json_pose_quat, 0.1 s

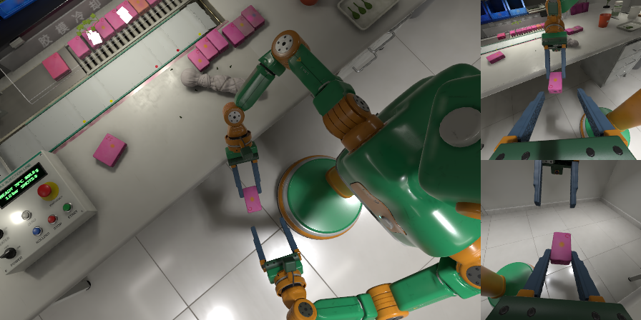R 296 -208 68, 36 73 -58, 90 -44 1, 39. L 323 -102 123, -30 -76 -58, -93 38 -1, 66. Camera 354 -160 1004, -10 -14 -99, -77 64 -1
{"right": {"position": [0.296, -0.208, 0.068], "rotation": [0.240, -0.752, -0.472, -0.392], "gripper": 0.039}, "left": {"position": [0.323, -0.102, 0.123], "rotation": [0.380, 0.493, -0.738, 0.261], "gripper": 0.066}}

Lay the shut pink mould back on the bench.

{"right": {"position": [0.293, -0.254, 0.064], "rotation": [0.211, -0.782, -0.423, -0.406], "gripper": 0.030}, "left": {"position": [0.324, -0.086, 0.137], "rotation": [0.385, 0.489, -0.738, 0.260]}}
